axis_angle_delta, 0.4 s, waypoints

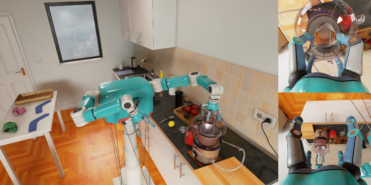R 434 -6 394, 0 43 -90, -70 65 31, 126, tips 0 -73 123, 72 0 123, 0 72 123, -72 0 123. L 494 453 369, -7 -1 -100, -83 -56 6, 81, tips 0 46 123, 43 0 123, 0 -49 123, -52 0 123. Base. Camera 1270 -300 1046, -86 29 -43, 34 94 -6

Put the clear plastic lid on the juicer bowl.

right position: 0.0 0.0 0.0
left position: 0.0 0.0 -0.1; gripper: 6.7; thumb: 0.0 -2.8 -0.7; index: -4.3 0.0 -1.8; middle: 0.0 4.4 -1.5; ring: 4.6 0.0 -1.2
base: 0.0 0.0 0.0
